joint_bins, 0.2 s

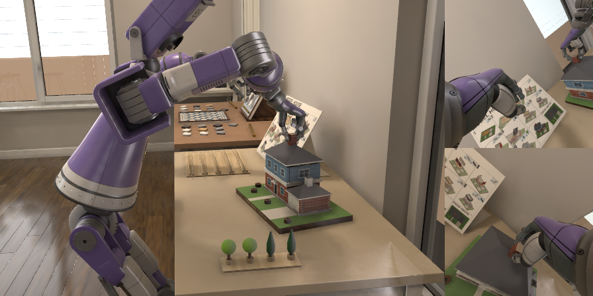R joints 135 9 -116 98 69 -59 87, 529 76 217, 2 -2 -100, 98 21 2, 17, tips 15 32 124, 24 64 125, 7 63 125, -10 43 56. L joints 131 110 -94 117 106 -44 -18, 421 413 317, 40 -14 -91, -85 31 -42, 12, tips 14 -33 124, 23 -61 125, 6 -61 125, -10 -40 66. Torso joints 463. Base. Camera 150 -1354 592, 10 96 -27, 99 -11 -2

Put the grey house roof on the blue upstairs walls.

127 128 127 128 126 128 129 6 128 128 128 128 128 128 128 128 128 128 128 128 128 128 128 128 128 128 128 33 128 128 128 128 128 128 128 128 128 128 128 128 128 128 128 128
